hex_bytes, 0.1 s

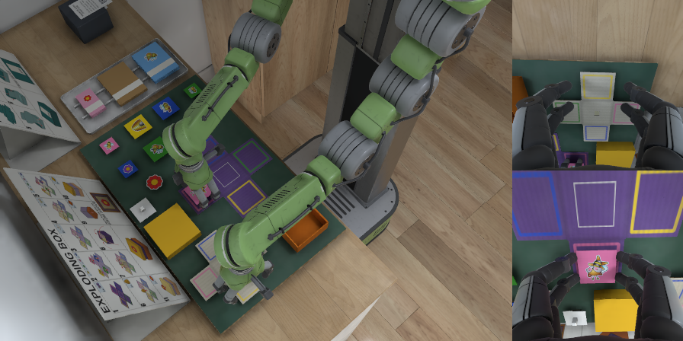R -180 1180 558, 0 100 0, 64 0 -77, 55, tips 18 -36 147, 18 34 147, -18 35 147, -18 -36 147. L -60 1154 313, 0 100 0, -77 0 -64, 76, tips 18 46 147, 18 -46 147, -18 -46 147, -18 46 147. Base. Camera 2085, -3 89 46, 100 3 0

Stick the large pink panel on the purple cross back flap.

7EE7FD8338058217FEAF2800800800800800800800800800800800800800800800800800800663800800800800800800800800800800800800800800800
